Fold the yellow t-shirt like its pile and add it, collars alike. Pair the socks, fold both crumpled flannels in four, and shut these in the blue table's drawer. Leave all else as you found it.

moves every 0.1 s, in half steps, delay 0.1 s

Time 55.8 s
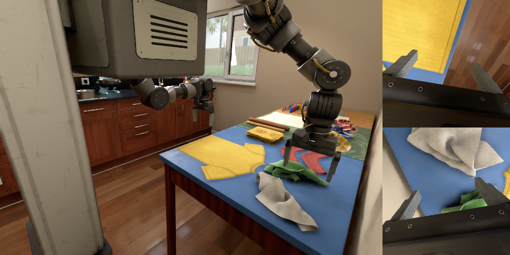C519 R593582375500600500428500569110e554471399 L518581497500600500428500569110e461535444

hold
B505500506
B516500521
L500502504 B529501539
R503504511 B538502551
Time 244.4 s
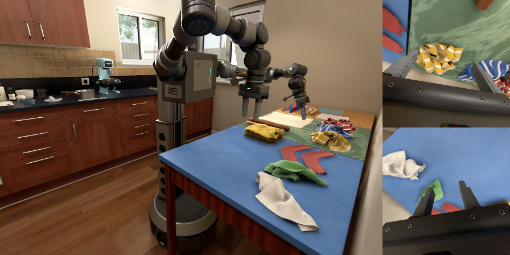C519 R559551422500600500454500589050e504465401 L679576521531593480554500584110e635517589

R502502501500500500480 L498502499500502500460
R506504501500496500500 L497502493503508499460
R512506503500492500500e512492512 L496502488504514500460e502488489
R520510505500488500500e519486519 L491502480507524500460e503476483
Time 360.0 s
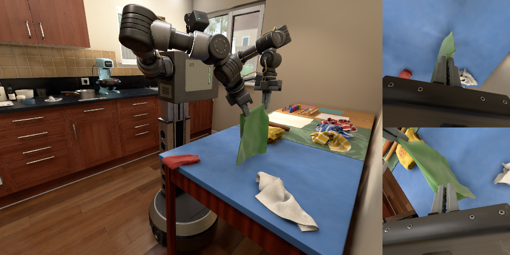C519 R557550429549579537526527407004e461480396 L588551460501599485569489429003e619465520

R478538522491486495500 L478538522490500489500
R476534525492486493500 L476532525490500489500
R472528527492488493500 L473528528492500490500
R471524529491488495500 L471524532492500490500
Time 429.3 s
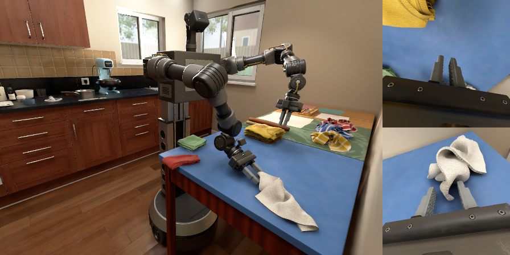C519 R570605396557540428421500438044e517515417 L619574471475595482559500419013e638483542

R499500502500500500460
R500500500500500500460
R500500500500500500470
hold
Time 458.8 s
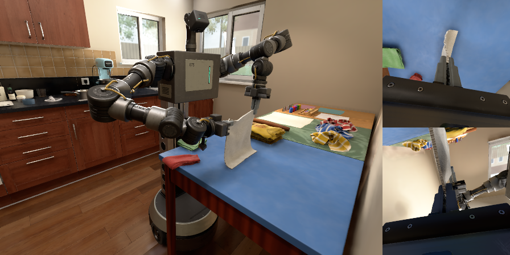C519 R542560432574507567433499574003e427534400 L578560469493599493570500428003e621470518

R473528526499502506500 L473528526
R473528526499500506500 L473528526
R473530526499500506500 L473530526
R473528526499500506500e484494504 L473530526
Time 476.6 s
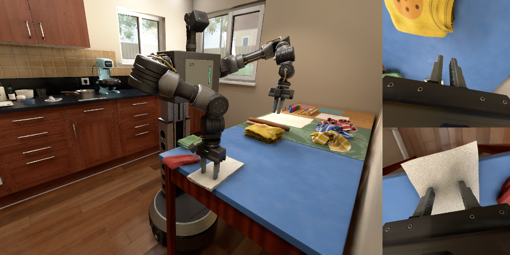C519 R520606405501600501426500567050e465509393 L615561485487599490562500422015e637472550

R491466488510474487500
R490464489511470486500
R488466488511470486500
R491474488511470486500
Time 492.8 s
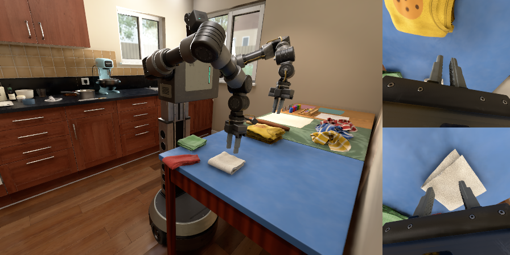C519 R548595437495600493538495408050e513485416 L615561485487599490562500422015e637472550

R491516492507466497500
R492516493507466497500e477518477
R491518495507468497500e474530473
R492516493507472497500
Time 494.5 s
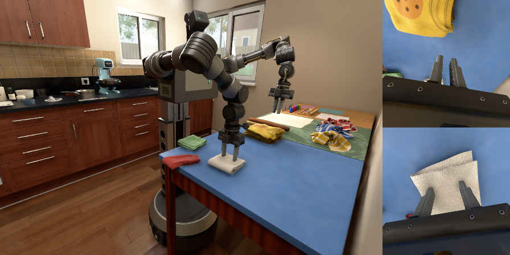C519 R545603434500600500570500428050e506494409 L615561485487599490562500422015e637472550

R500512500e490526489
R498512499e490526489
R500514500e498522496
R500516500
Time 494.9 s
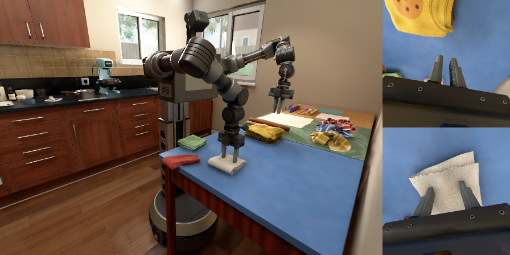C519 R545605434500600500570500429050e505498407 L615561485487599490562500422015e637472550

R500496500
L501498498
hold
hold
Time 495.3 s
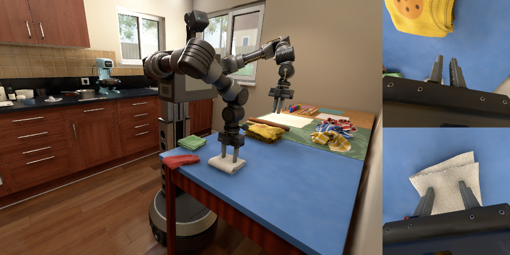C519 R545605434500600500570500429050e504498407 L615561485487599490562500422015e637472550

hold
hold
R499502502500504500500
R498502503500508500500
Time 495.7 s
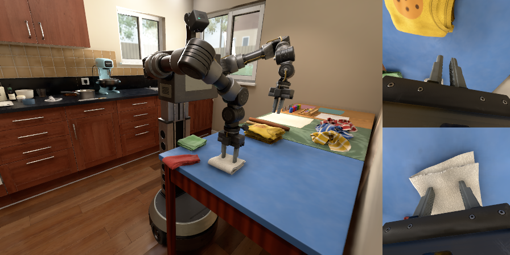C519 R545605434500600500570500429050e504498407 L615561485487599490562500422015e637472550

R496502507500516500500
R497502510500524500500
R498502515499530502500
R499502518499530502500
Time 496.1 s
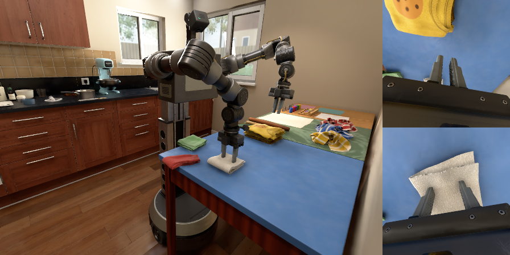C519 R545605435501600500561500421050e505499407 L615561485487599490562500422015e637472550

R501502522500530500500
R503502523500530500500
R502502524500532500500
R502502527500532500500
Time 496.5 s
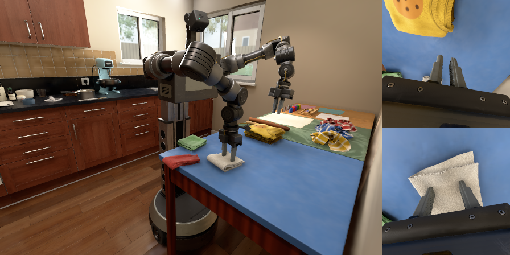C519 R545605439500600499544500410050e506500409 L615561485487599490562500422015e637472550

R504502528500530500500
R506502529502530501500
R506502529502530501500
R506502532500530500500
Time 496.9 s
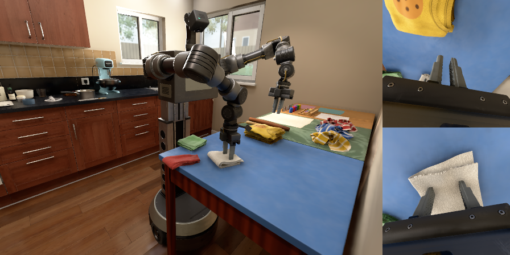C519 R546605444500600500524500403050e509502410 L615561485487599490562500422015e637472550

R505502534500530500500
R508502537501532503500
R514502543502532504500
R520502547502530504500
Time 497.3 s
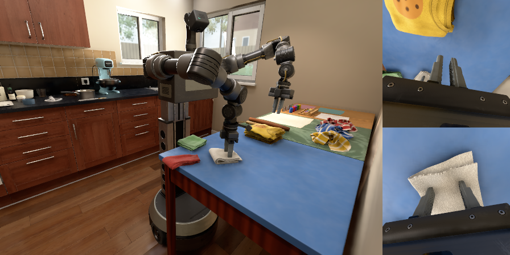C519 R548605450499600500504500400050e513504414 L615561485487599490562500422015e637472550

R521502550501530503500
R525502555501530503500
R526502558501530503500
R527502560502530504500
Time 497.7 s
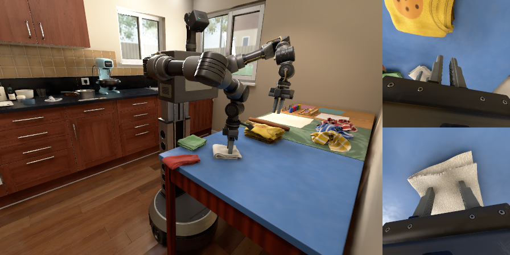C519 R552605460497600501484500401050e521506420 L615561485487599490562500422015e637472550

R525502559503532502500
R521502557503532502500
R518502555501530503500
R512502554501530503500
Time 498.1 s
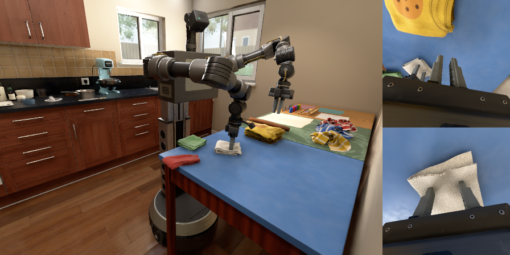C519 R557605471496600503464501407050e527509427 L615561485487599490562500422015e637472550

R505500550501528503500
R497500543502526504500
R490502540504520505500
R483502539504516505500
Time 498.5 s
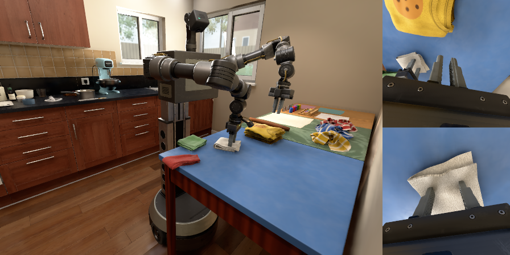C519 R557605480494600505447501415050e530512432 L615561485487599490562500422015e637472550

R480500541504514505500
R478498545503514507500
R474498547503512507500
R468498549503512507500
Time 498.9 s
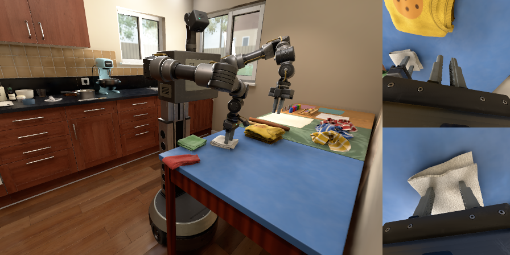C519 R554604488491599508439501420050e532514435 L615561485487599490562500422015e637472550

R466498549503512507500
R464496548503512507500
R461496549504512505500
R458496550504512505500
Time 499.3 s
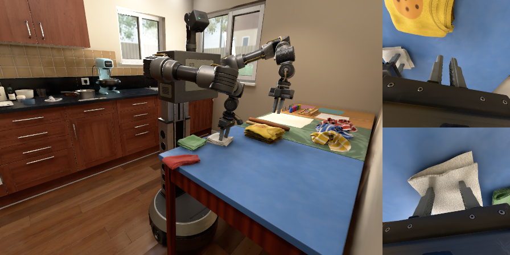C519 R547604497488599510433500426050e534517438 L615561485487599490562500422015e637472550

R459496548503512507500
R462496543503510507500
R468496534502508504500
R474496524502506504500
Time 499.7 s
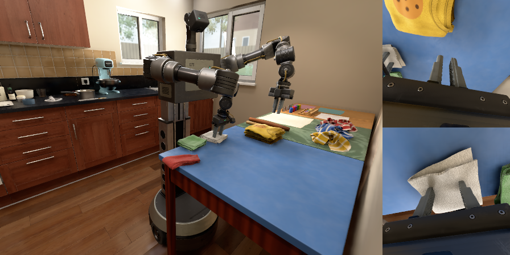C519 R540603506485598514428499431050e535520441 L615561485487599490562500422015e637472550

R482498515501504503500
hold
hold
hold
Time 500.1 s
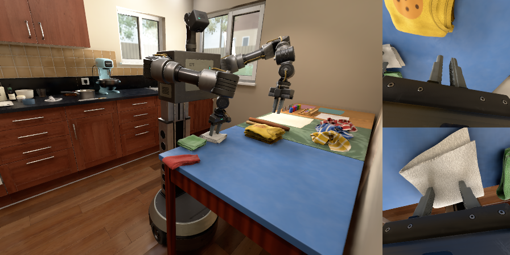C519 R537603509484598514426498433050e535521442 L615561485487599490562500422015e637472550

hold
R500504500e500496500
R500510500e502490501
R500512500e504488505
R500512500e504490505
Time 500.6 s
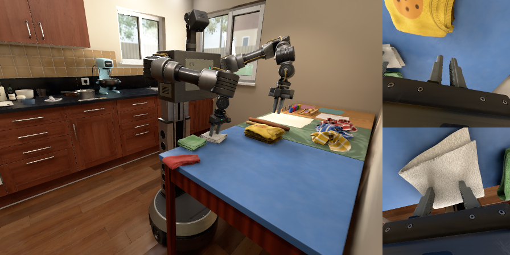C519 R537604509484598514426498433050e536519442 L615561485487599490562500422015e637472550

R500512500e502498504
R500514500e501504503
R500498500
hold
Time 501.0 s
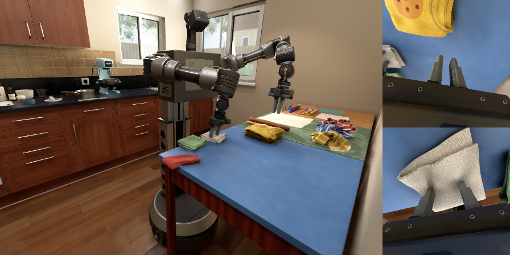C519 R537605509484598514426498433050e536518443 L615561485487599490562500422015e637472550

hold
hold
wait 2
R498502503
R494502506500502500500
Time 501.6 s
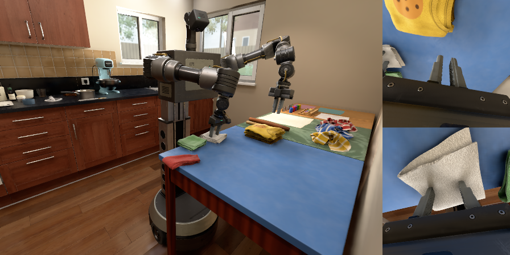C519 R537604509484598514426498433050e536518443 L615561485487599490562500422015e637472550

R489502510
R487500513500504500500
R486500515
R485502517500504500500
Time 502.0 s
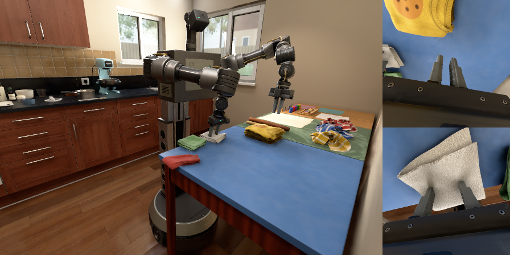C519 R535604511485598515425498434050e537519444 L615561485487599490562500422015e637472550

R486502515
R488502512500504500500
R490502508
R494502506
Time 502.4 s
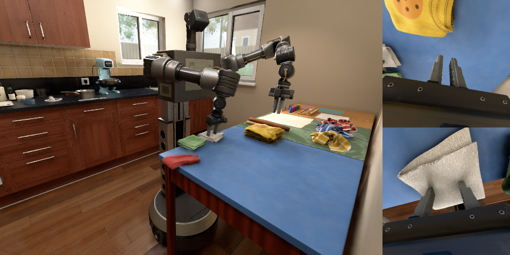C519 R533605513485598515423498436050e537520446 L615561485487599490562500422015e637472550

R495500504
hold
hold
R500502500
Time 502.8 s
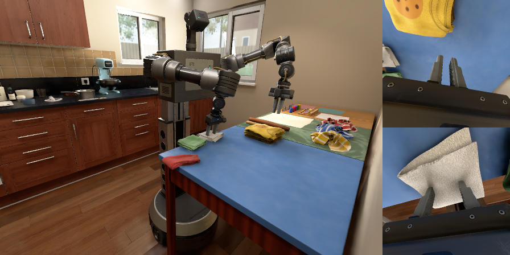C519 R532604514485598515423498436050e538520446 L615561485487599490562500422015e637472550

hold
R501494494500500500514
R508478484
R514462469
R518446455e484436457
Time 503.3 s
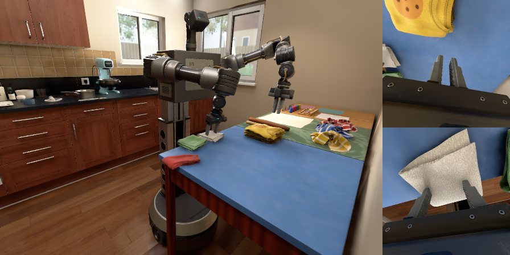C519 R534601511485598515423498436064e537516443 L615561485487599490562500422015e637472550

R516448442501500498500e482420452
R516460435500498496500
R509476431500496493500
R506482424499496490500
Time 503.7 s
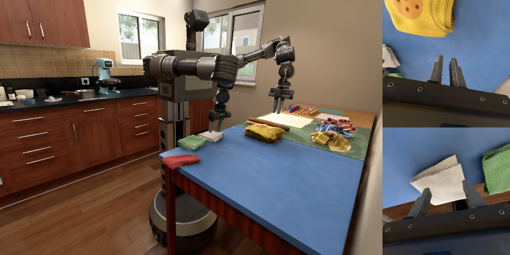C519 R537593499488598515424500435064e531504433 L615561485487599490562500422015e637472550

R500488416498496487500
R494490410499496486500
R489492407499496486500
R485492405498496487500
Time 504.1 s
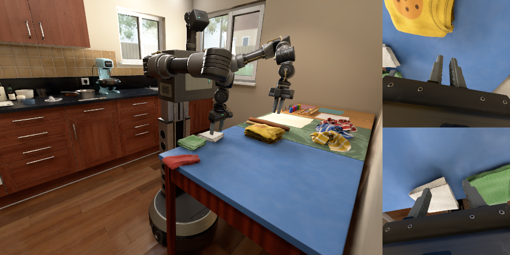C519 R536590482497599514426507433064e519501419 L615561485487599490562500422015e637472550

R479494403498496487500
R474494405498496487500
R469496409498496487500
R463496414498494487500e392494439
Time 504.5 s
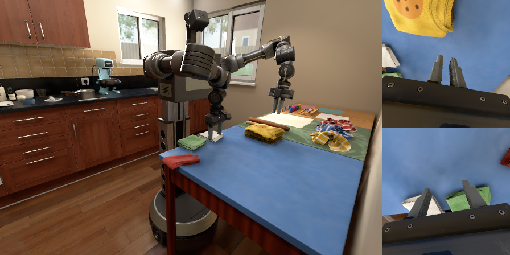C519 R531589463505599513429513431064e500500404 L615561485487599490562500422015e637472550

R458498423501496487500e383502446
R453498432505498484500e367516450
R447500437510500483500e341534453
R441500439515502479500e312536463 Le500500500
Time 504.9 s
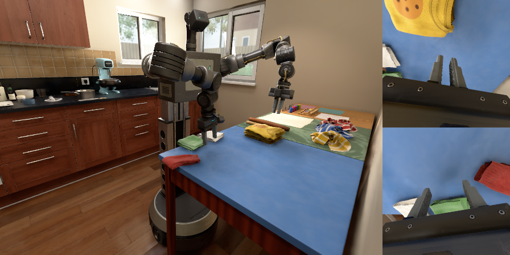C519 R522589449515597517432522430064e474502394 L615561485487599490562500422015e637472550

R434502439521504477500e293536482 Le500500500
R427502439522506476500e284532505
R425504438522506476500e294530527
R422506439522504476500e309524546
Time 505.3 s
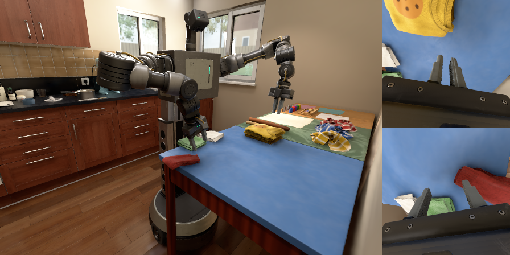C519 R508589437530591529435542437064e433509394 L615561485487599490562500422015e637472550

R423506442523504477500e336514555
R423508446523504477500e360508560
R427506451522504476500e389504556
R430508458522504476500
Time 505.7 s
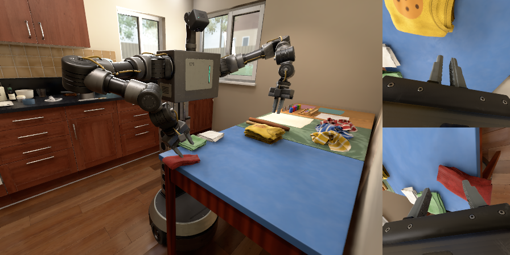C519 R493591426545579541442561446064e405511405 L615561485487599490562500422015e637472550

R439508465522506476500
R446510474523506477500
R455512485523506477500
R463514492523508474500
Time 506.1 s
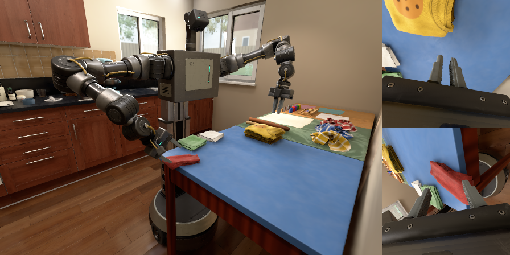C519 R482592421558564550452577459064e394512413 L615561485487599490562500422015e637472550

R466516498521510473500
R466520503518512474500
R465526507518514474500
R466530510518514474500
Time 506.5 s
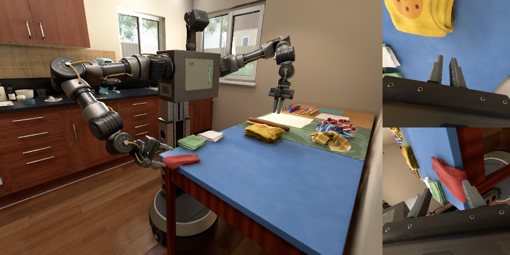C519 R476596421572545553464589473064e391514416 L615561485487599490562500422015e637472550

R468532511518514474500
R474530512516512477500
R480524514513510482500
R486518512508506486500
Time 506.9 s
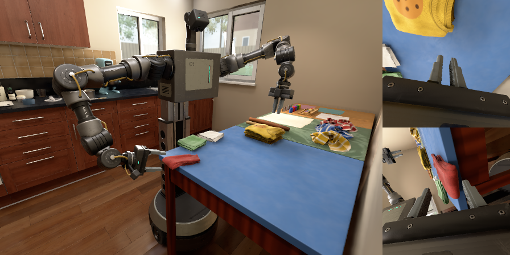C519 R470602423582527551477596486064e392520415 L615561485487599490562500422015e637472550

R490510508505504491500
R495506504
R499500502501502498500
R502500501
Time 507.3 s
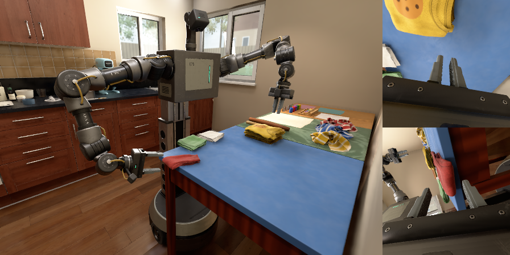C519 R469604425584523550481597489064e393522416 L615561485487599490562500422015e637472550

hold
R502500501
R507502504
R514504508
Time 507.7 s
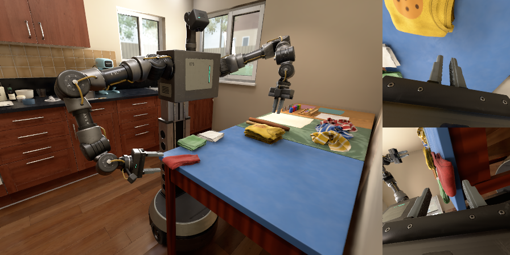C519 R469604425584522549481597489064e393523415 L615561485487599490562500422015e637472550

R524506515
R529506518
R533508520
R533508520
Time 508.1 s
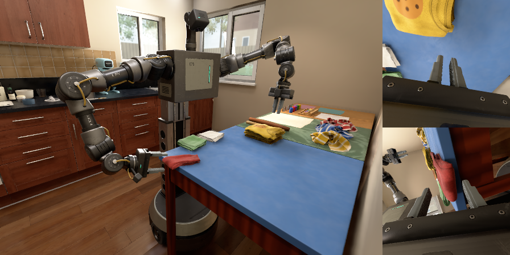C519 R475605428584522549481597489064e395525414 L615561485487599490562500422015e637472550

R530508520
R526506516
R521504512
R515502509e511506493
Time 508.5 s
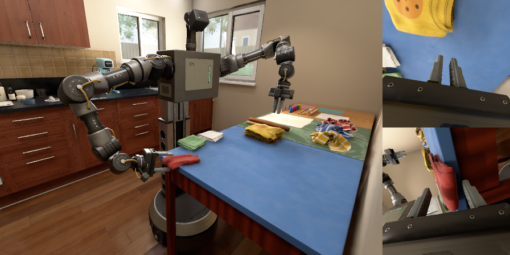C519 R480606431584522550481597489064e397527413 L615561485487599490562500422015e637472550

Re509500494
hold
hold
hold
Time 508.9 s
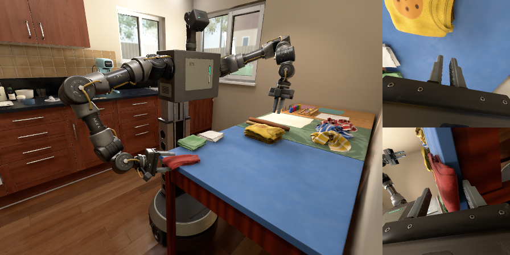C519 R481607432584522549481597489064e398527413 L615561485487599490562500422015e637472550

R500500500500500500460
R500500500500500500460
R500500500500500500460
R500500500500500500460
R500500500500500500460
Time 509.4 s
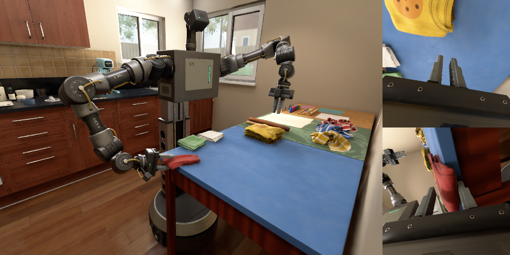C519 R481607432584522549481597489030e398527413 L615561485487599490562500422015e637472550

R500500500500500500470
hold
hold
hold
hold
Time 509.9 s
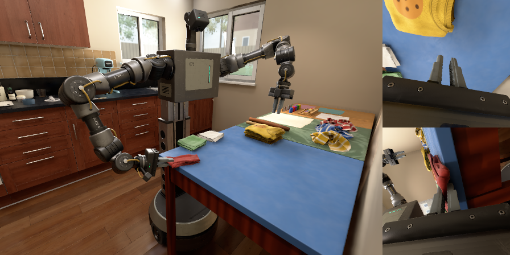C519 R481607432584522549481597489007e398527413 L615561485487599490562500422015e637472550

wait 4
R503490499498500503500 L496502495499500495530
R504478500496500507500 L491504488496500488500
R509462501494500510500 L485506479494502480500
R513452501492500514500 L482508475493502473500
